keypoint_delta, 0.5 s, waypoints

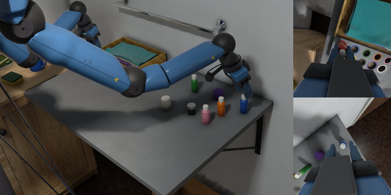R 261 749 1068, 35 93 12, 34 0 -94, 45. L -337 764 1571, 15 97 20, 79 0 -61, 26. Base. Camera 846, -7 57 82, 99 12 0

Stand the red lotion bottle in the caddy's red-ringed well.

R500500500 L500507500495500503504500496 B500500500
